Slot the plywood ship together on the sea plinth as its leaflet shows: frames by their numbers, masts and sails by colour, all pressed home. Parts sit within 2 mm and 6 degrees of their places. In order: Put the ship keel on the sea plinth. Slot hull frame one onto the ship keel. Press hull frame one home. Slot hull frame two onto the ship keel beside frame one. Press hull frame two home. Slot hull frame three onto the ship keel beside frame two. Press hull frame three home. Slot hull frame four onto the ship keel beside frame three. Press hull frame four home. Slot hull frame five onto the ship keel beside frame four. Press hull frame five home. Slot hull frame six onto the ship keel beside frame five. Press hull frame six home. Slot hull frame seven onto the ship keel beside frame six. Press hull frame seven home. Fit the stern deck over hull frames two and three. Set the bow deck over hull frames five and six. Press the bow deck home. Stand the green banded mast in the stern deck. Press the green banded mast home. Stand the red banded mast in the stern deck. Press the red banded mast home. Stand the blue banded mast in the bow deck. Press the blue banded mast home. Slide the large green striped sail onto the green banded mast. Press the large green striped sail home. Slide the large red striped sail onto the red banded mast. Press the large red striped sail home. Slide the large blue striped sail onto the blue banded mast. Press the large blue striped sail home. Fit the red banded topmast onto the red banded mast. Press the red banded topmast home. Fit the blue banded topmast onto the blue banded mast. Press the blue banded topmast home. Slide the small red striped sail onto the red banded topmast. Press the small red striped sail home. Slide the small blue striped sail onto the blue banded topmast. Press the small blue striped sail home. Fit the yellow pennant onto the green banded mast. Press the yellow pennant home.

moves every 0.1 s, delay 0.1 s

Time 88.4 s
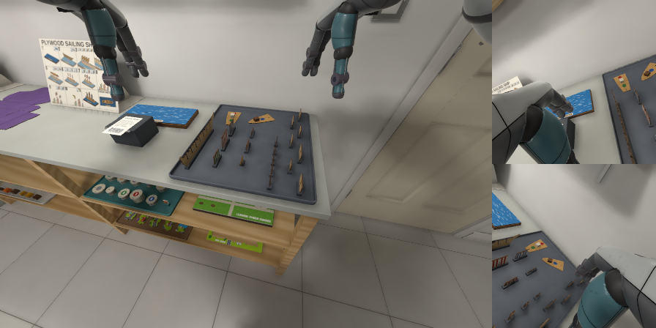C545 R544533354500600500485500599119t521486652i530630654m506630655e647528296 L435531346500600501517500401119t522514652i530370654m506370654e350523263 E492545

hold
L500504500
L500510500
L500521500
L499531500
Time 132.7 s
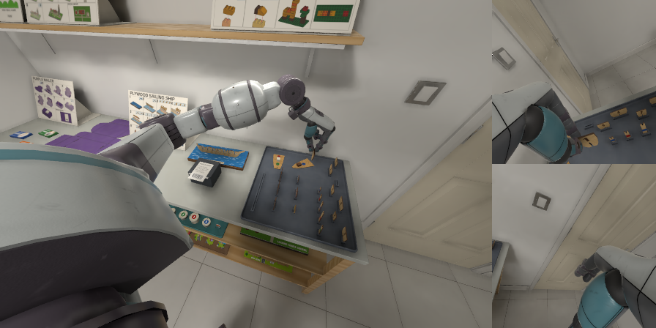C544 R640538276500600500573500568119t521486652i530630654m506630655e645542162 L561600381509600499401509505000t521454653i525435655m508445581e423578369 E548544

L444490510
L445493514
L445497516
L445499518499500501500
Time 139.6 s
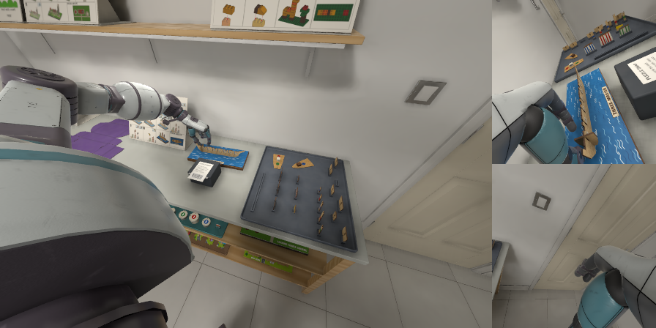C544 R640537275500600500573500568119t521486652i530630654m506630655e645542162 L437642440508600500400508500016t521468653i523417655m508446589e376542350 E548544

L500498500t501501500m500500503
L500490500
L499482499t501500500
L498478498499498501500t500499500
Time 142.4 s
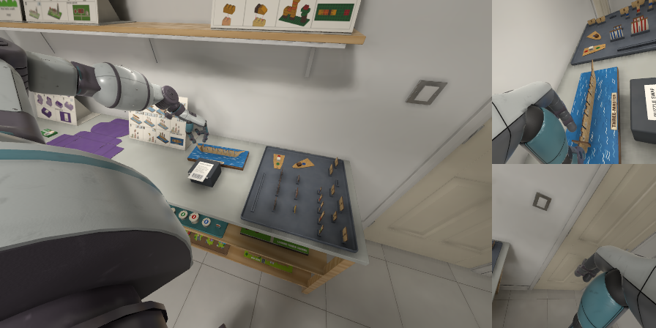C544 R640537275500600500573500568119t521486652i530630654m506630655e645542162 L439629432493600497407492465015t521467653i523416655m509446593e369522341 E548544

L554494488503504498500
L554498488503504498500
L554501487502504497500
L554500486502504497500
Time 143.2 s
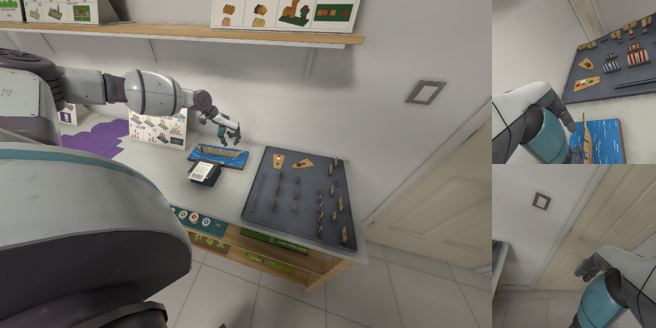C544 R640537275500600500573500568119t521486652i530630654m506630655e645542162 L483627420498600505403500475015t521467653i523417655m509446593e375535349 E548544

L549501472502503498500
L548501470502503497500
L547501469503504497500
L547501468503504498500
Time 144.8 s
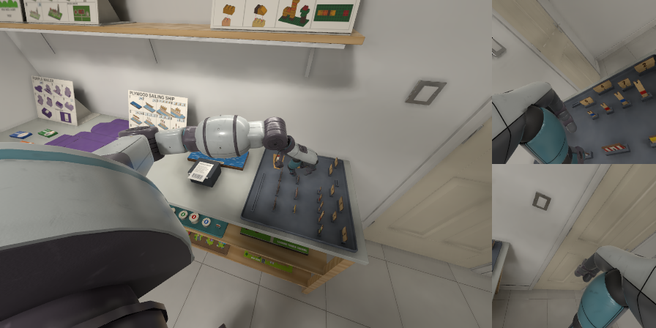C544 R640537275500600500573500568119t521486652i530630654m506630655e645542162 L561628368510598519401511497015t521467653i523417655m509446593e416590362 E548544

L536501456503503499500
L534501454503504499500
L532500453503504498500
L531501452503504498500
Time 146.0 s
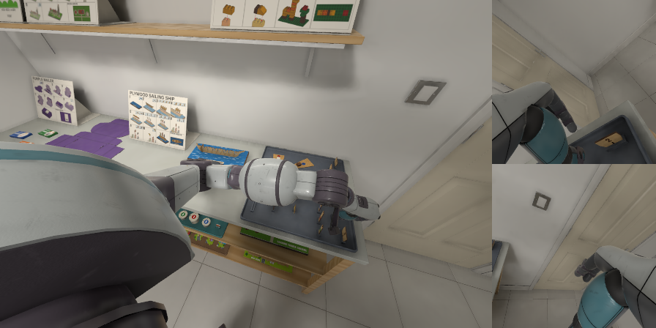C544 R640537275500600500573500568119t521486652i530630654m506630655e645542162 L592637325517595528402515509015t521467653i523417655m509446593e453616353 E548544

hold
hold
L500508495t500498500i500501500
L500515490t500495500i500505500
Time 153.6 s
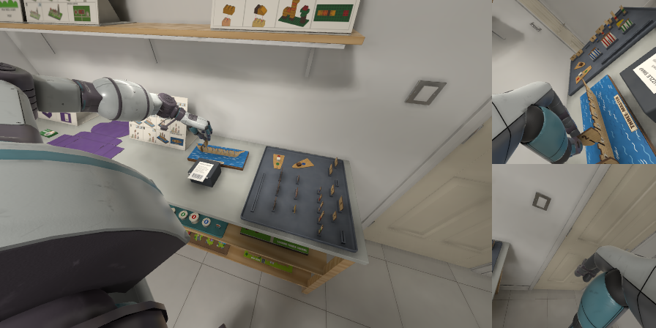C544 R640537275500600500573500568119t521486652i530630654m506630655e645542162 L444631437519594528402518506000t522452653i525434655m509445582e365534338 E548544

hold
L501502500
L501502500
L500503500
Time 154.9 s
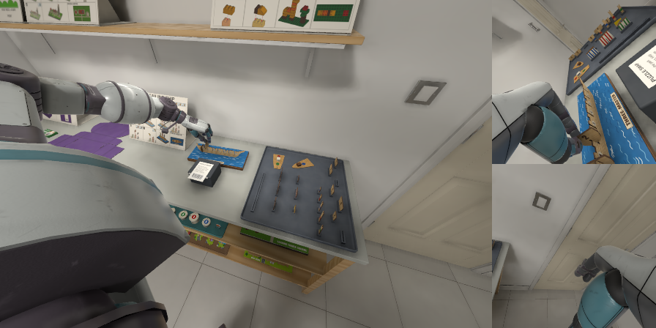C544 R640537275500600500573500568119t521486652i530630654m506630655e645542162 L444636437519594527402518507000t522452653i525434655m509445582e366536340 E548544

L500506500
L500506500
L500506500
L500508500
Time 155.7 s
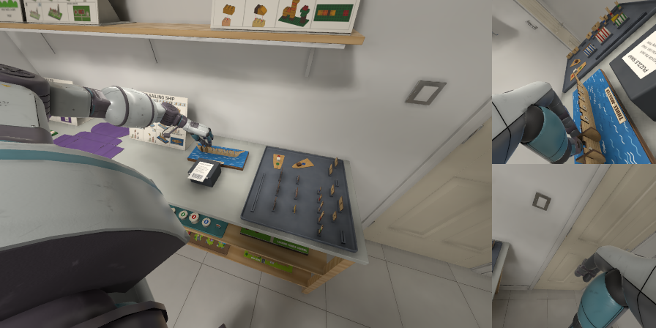C544 R640537275500600500573500568119t521486652i530630654m506630655e645542162 L444642437519594527402518507000t522452653i525434655m509445582e368538342 E548544

hold
Lt501497499i500505498m500500499
L500500500t500499500i500502500m500500499
Lt500501500i500499500m500500501
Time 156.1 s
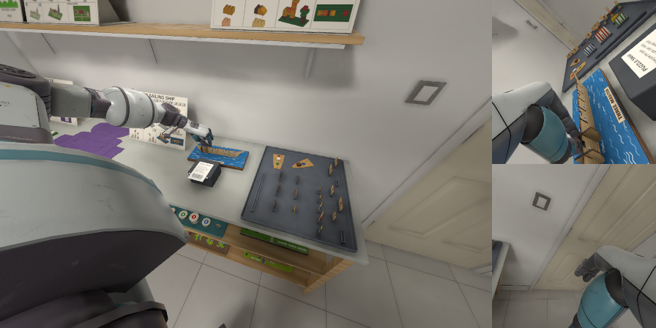C544 R640537275500600500573500568119t521486652i530630654m506630655e645542162 L444642437519594528402518507000t521453653i525433655m509445581e368538342 E548544

Lm500500501
L500500500i500499500
Lt500501500i500499500
Lt500503500i500497500
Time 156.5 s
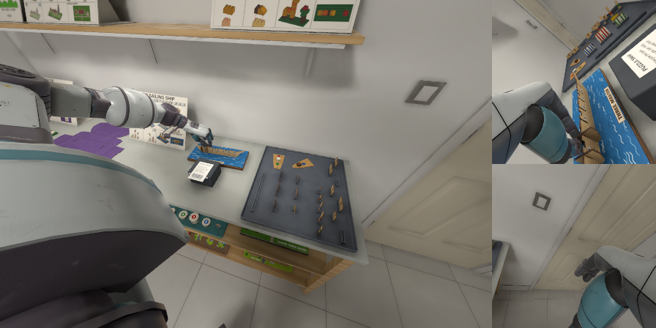C544 R640537275500600500573500568119t521486652i530630654m506630655e645542162 L444642437519594528402518507000t521454653i525432655m509445582e368538342 E548544

Lt500507500i499492499m500500503
Lt500508500i499490500m500501507
hold
Lt500505501m500500506
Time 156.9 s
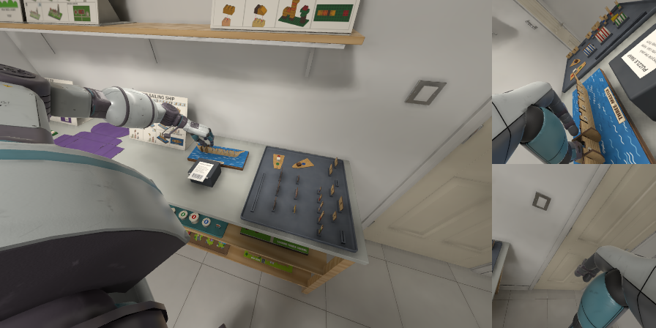C544 R640537275500600500573500568119t521486652i530630654m506630655e645542162 L444641437519594528402518507005t521459652i524423655m509446588e367538342 E548544

Lt500505501m500500503
Lt500505501m500500503
Lt500506501m500500502
L498498500
L498491500t500507502
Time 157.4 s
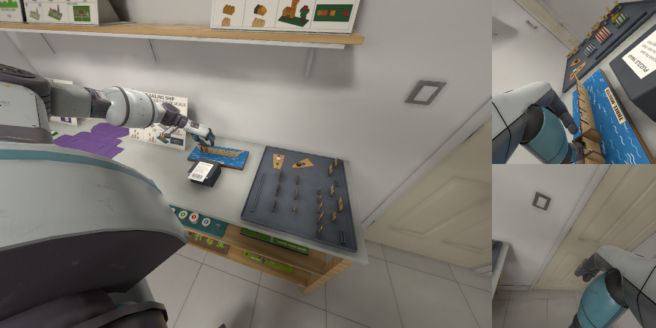C544 R640537275500600500573500568119t521486652i530630654m506630655e645542162 L445641437519594528402518507006t521460652i524421655m509446592e367538342 E548544

L498483500
L498483499497496502500t500505501
L497488497494492504500
L497495496491489506500t500497499
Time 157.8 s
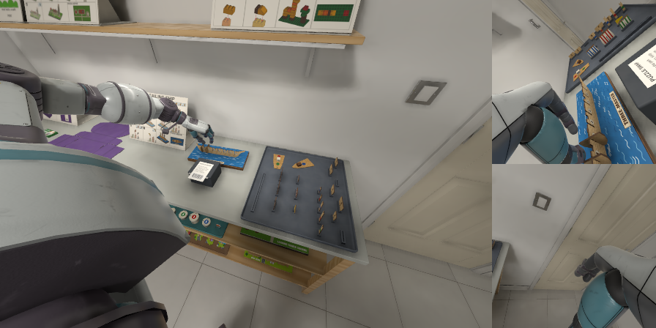C544 R640537275500600500573500568119t521486652i530630654m506630655e645542162 L443635437515596525401515501013t521467654i524421655m509446592e366535340 E548544

L496498495489487507500t500496499
L496500496488485507500
L495500496488485508500t500498500
L495500496489486508500
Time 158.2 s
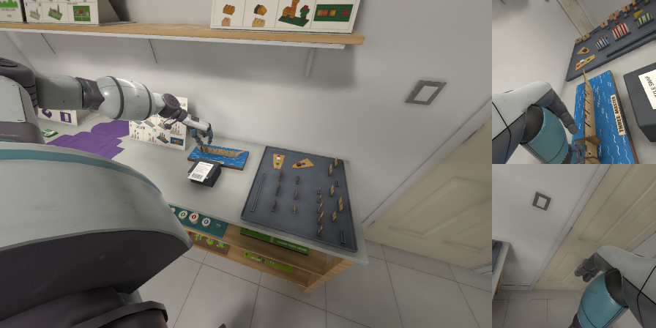C544 R640537275500600500573500568119t521486652i530630654m506630655e645542162 L441635434502599510402504479009t522463653i524421655m509446592e366532340 E548544

L495500496490487507500
L496500497491489505500
L497501497493492504500
L498505498
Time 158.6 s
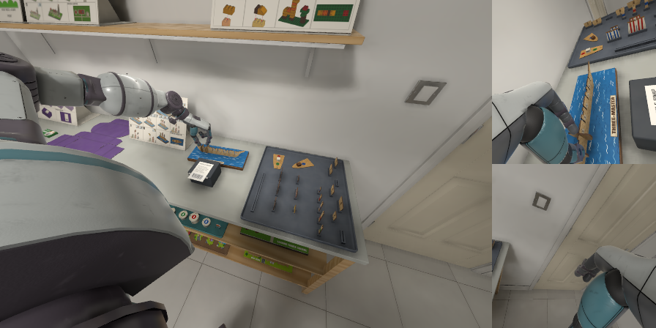C544 R640537275500600500573500568119t521486652i530630654m506630655e645542162 L439635432494600497406493466009t522463653i524421655m509446592e367530341 E548544

L499509499499498501500
L500512500
L500511500
L499511499i499498500
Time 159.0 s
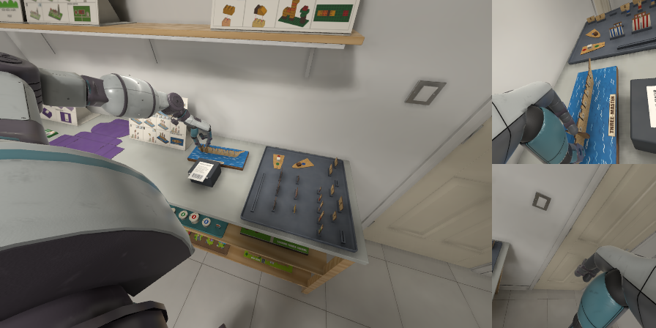C544 R640537276500600500573500568119t521486652i530630654m506630655e645542162 L439638432493600496408492463007t522463653i524423654m509446592e368531342 E548544

hold
Li499497501
hold
L498508500t500502500i499493502
L498501500t500504500i499491502
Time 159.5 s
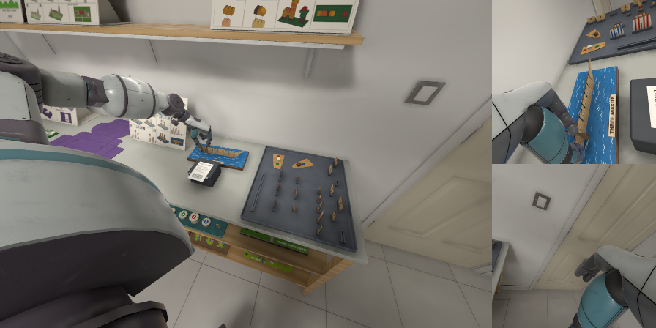C544 R640538276500600500573500568119t521486652i530630654m506630655e645542162 L439638433494600496408493463008t522463654i524423654m509446592e368531342 E548544

L500491500i498490501
L511479499499501501500i498491501
L525471496500502500500i499498500
L541476492500503499500i500503500
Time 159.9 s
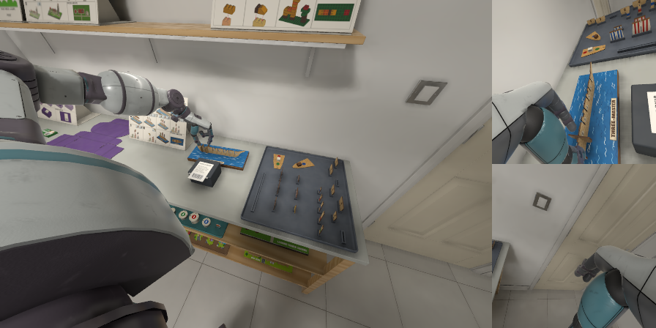C544 R640537275500600500573500568119t521486652i530630654m506630655e645542162 L444631431493600495407492464016t521466654i522414656m509446592e368529340 E548544

L552485491500505498500i501504499
L557495491499505498500
L558500492499505498500
L558502491500504498500
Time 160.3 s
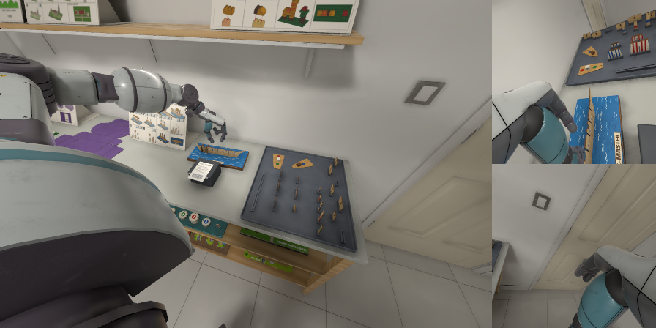C544 R640537275500600500573500568119t521486652i530630654m506630655e645542162 L466627428495600495405494470014t521467654i523418655m509446592e372536346 E548544

L557500490500504498500
L557499489500504498500
L558500490500504498500
L558501490501504498500
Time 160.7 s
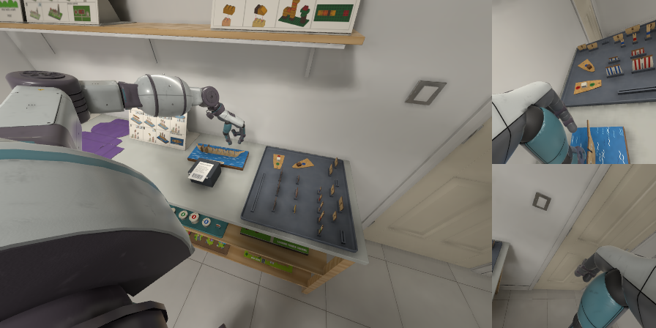C544 R640537275500600500573500568119t521486652i530630654m506630655e645542162 L489627424497600495403496476014t521467654i523418655m509446592e381547354 E548544

L558501491501504498500
L558501491500504498500e532524518
L557501490500504498500
L557500490501505498500
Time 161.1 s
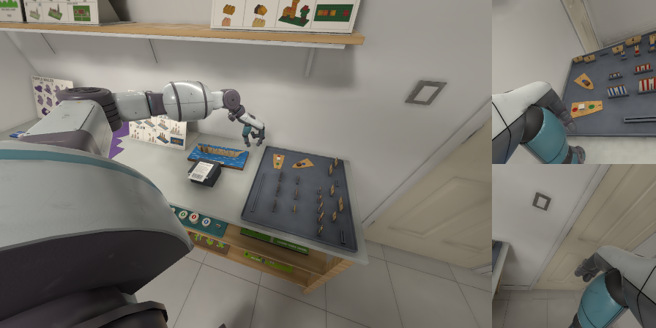C544 R640537275500600500573500568119t521486652i530630654m506630655e645542162 L513627421499600496402498481014t521467654i523418655m509446592e394557361 E548544

L557502489501505498500
L558501490501504498500
L558500491500504498500
L558501491500504498500
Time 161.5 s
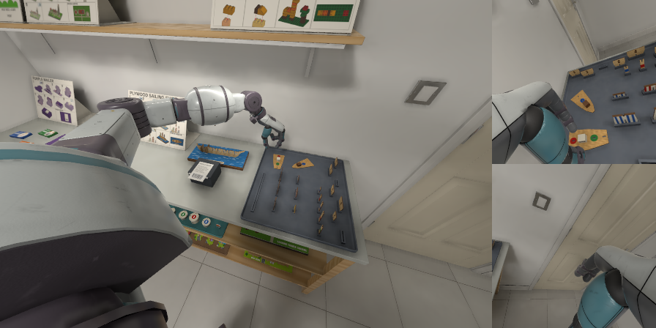C544 R640537275500600500573500568119t521486652i530630654m506630655e645542162 L537628417501600496401501488014t521467654i523418655m509446592e411567368 E548544

L557501490501504498500e545515511
L557501490501504498500
L557500490501504497500
L557501490501504498500
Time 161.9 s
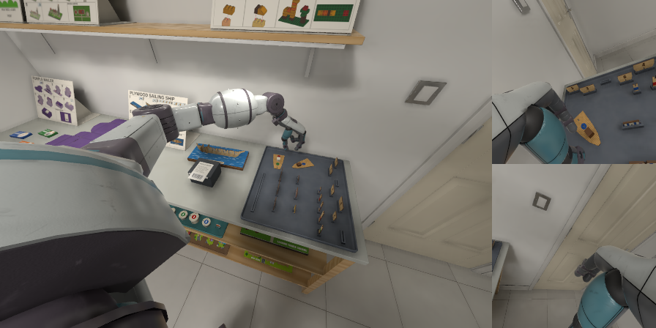C544 R640537276500600500573500568119t521486652i530630654m506630655e645542162 L561628414504600496400503494014t521467654i523418655m509446592e430574372 E548544

L557501490501504498500
L558501490501504498500e550508502
L557501490501504498500
L557502490502504497500
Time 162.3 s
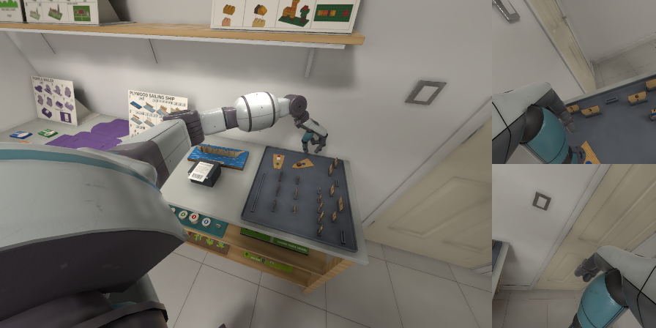C544 R640537275500600500573500568119t521486652i530630654m506630655e645542162 L585628410506600496400505500014t521467654i523418655m509446592e452578373 E548544

L555505490502504497500
L550511492501504498500
L542515493501503498500
L527519495
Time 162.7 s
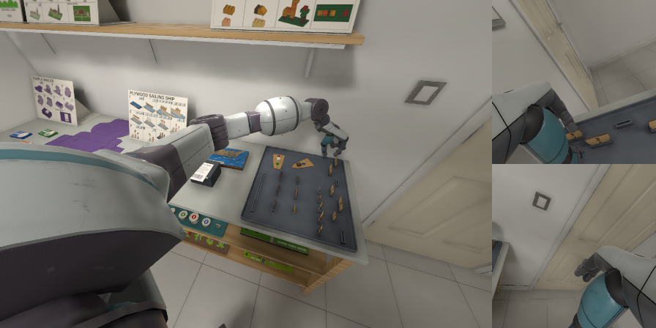C544 R640537275500600500573500568119t521486652i530630654m506630655e645542162 L606632407508600497400508505014t521467654i523418655m509446592e472582370 E548544

L512519498e512505496
L502512500
L499504501
hold
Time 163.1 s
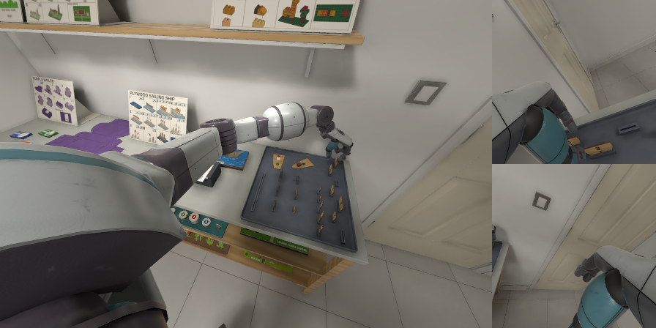C544 R640538276500600500573500568119t521486652i530630654m506630655e645542162 L610637406509600497401509505014t521467654i523418655m509446592e476583369 E548544

hold
L500508499t500498500i500501500
L499515497500501500500t500494500i500504500
L499519497
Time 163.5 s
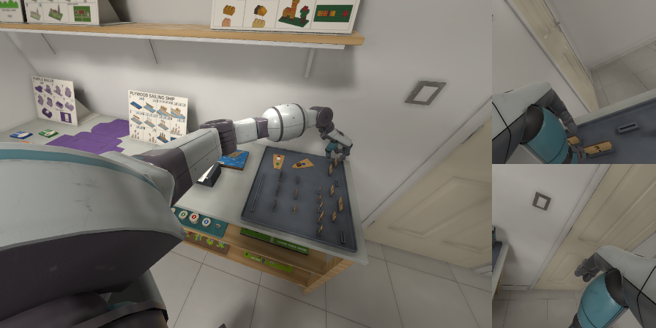C544 R640538276500600500573500568119t521486652i530630654m506630655e645542162 L609641406509600497401509506012t522464654i523419655m509446592e475585369 E548544

L500516498t500494500i500504500
L500516499t500495500i501504500
L500515499t500495500i501504500
L500508500t500495500i501504500
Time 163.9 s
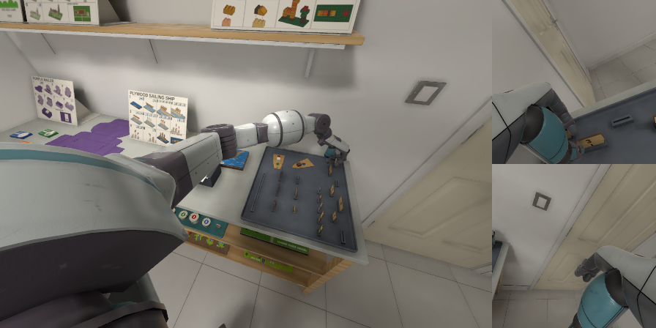C544 R640538276500600500573500568119t521486652i530630654m506630655e645542162 L609646405509600497401509506003t522458654i524424655m509446592e476587367 E548544

L500503500t500495499i500504500
Lt500495499i500504500
Lt499496500i500504500
Li500505500
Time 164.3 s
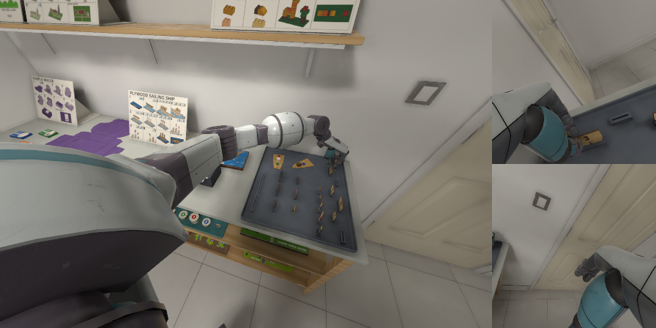C544 R640538276500600500573500568119t521486652i530630654m506630655e645542162 L609648405509600497401509506000t522452653i524429655m509446592e476588367 E548544

Lt500502500i501505500
Lt500500499
Lt501495499i501503499m500500499
Lt501491498i500503498m500500496
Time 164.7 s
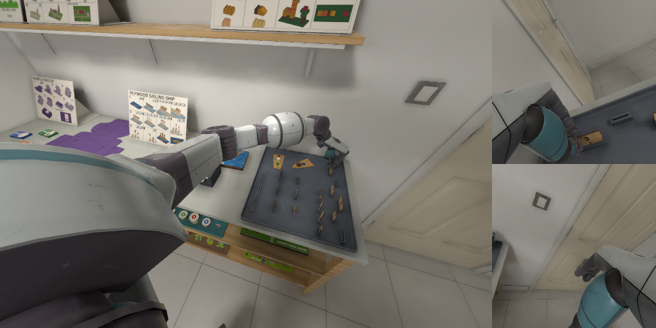C544 R640538276500600500573500568119t521486652i530630654m506630655e645542162 L609648405509600497401509506000t521453653i525433655m509446592e476588367 E548544

hold
Li501505498m500500496
Lm500500496
L500499500m500500496
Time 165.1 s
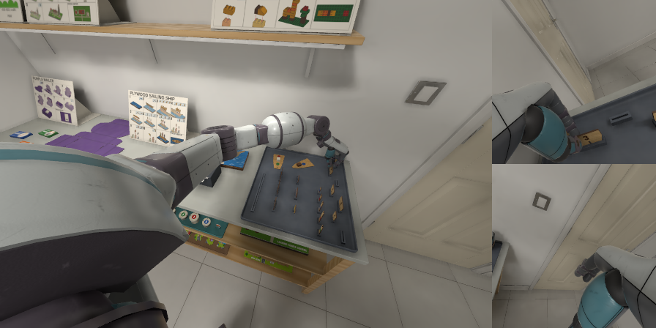C544 R640538276500600500573500568119t521486652i530630654m506630655e645542162 L609648405509600497401509506000t521451653i525432655m509446587e476588367 E548544

L500495500m500500496
L501490500
L500485500m500499497
L499482499
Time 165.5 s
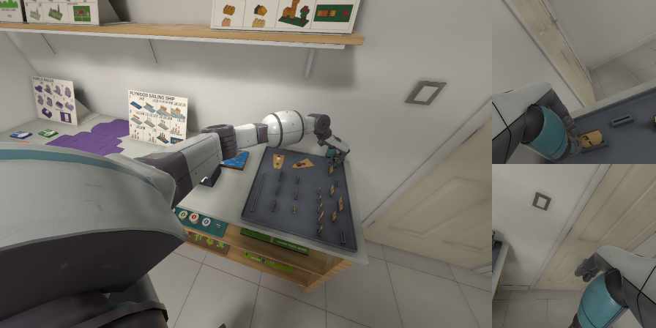C544 R640538276500600500573500568119t521486652i530630654m506630655e645542162 L609644405509600497401509506000t521450653i525431655m509446583e476587368 E548544

L497473499
L493465498e488483509
L484457496e479479512
L476453493
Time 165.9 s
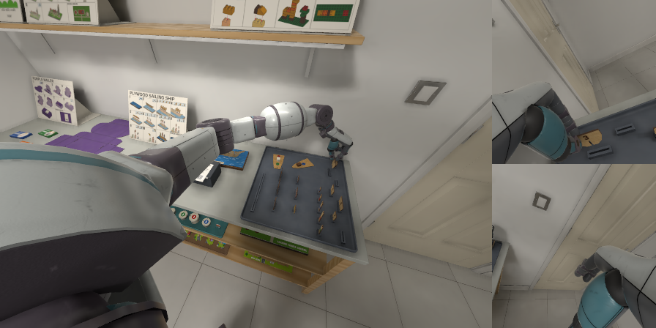C544 R640538276500600500573500568119t521486652i530630654m506630655e645542162 L606631404509600498401509506000t521450653i525431655m509445581e470581371 E548544

L467454491
L461458489499499500500
L456464487
L454468486e452483505
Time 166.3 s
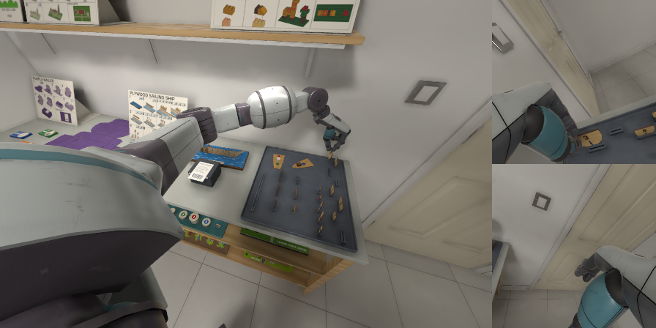C544 R640538276500600500573500568119t521486652i530630654m506630655e645542162 L591613399509600498401509505000t521450653i525431655m509445581e453574374 E548544

L452471487499500501500e451482502
L450473489e451483499
L448476492e448484496
L445481495e448484494
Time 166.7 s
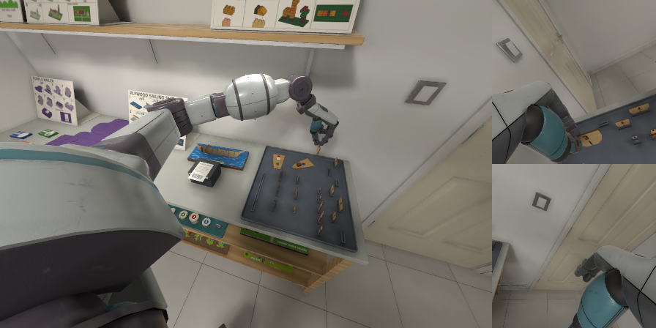C544 R640538276500600500573500568119t521486652i530630654m506630655e645542162 L571602394509600499401509505000t521450653i525431655m509445581e432567374 E548544

L444485500e447483491
L443488504499499501500
L443494507
L443497510
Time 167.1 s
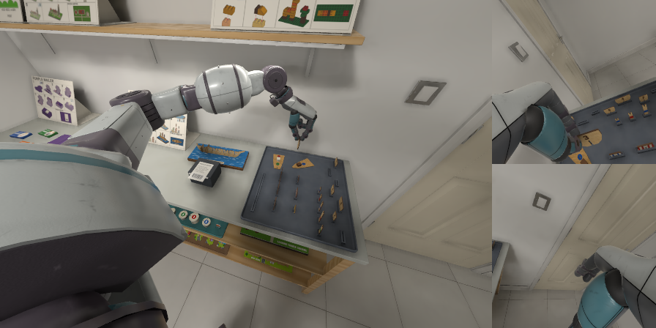C544 R640538276500600500573500568119t521486652i530630654m506630655e645542162 L548597395509600499400509504000t521450653i525431655m509445581e410560369 E548544

L442499512
L442500513499500500500
L443500513
L443500513
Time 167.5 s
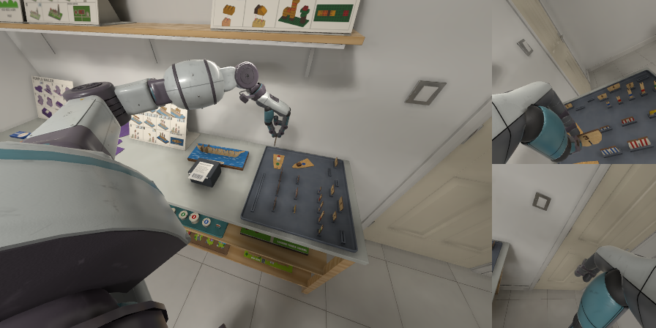C544 R640538276500600500573500568119t521486652i530630654m506630655e645542162 L524597399509600499400509504000t521450653i525431655m509445581e391551360 E548544

L443500513499499501500
L443501514
L444504516
L445507518
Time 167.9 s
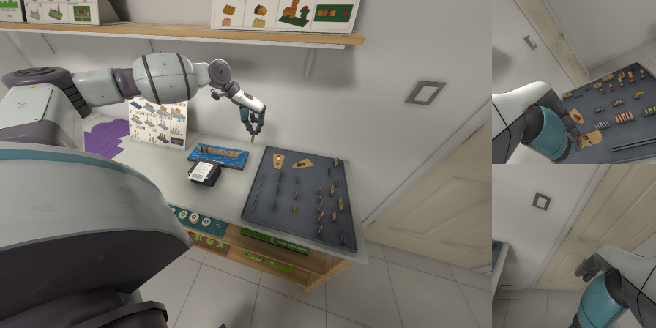C544 R640538276500600500573500568119t521486652i530630654m506630655e645542162 L501597404509600498400509503000t521450653i525431655m509445581e376539350 E548544

L448512522500499500500e480484482
L451516525e486488486
L454520528e491494491
L456526529
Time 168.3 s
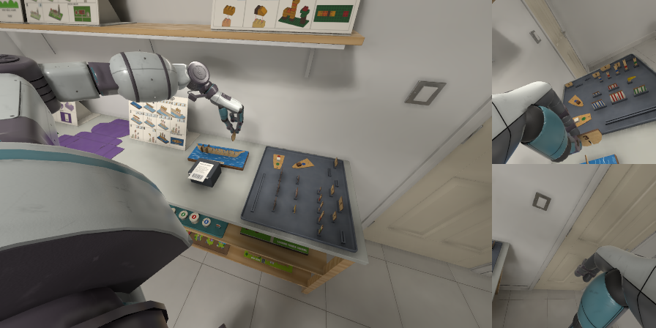C544 R640538276500600500573500568119t521486652i530630654m506630655e645542162 L480604414509600498400509502000t521450653i525431655m509445581e370533343 E548544

L460526532500499501500t502495498m500500499
L461530532
L463531532
L465532531
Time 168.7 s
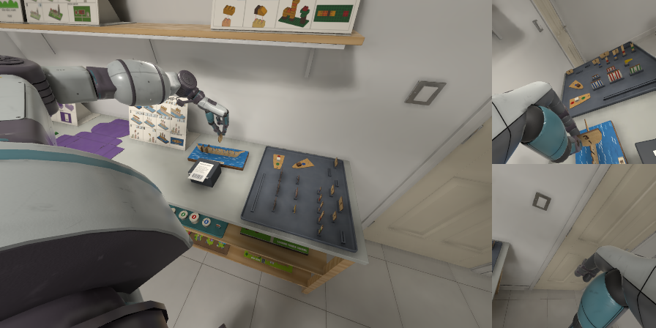C544 R640538276500600500573500568119t521486652i530630654m506630655e645542162 L464615427509600498400509501000t522450653i525432655m509445581e371535345 E548544

L469533528
L475531523501499501500
L484527514
L492520506
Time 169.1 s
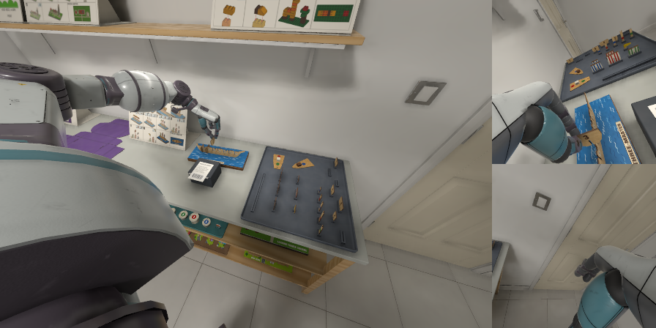C544 R640538276500600500573500568119t521486652i530630654m506630655e645542162 L453628436509600498400509501000t522450653i525432655m509445580e374540348 E548544

L498511501
hold
L500500500
hold
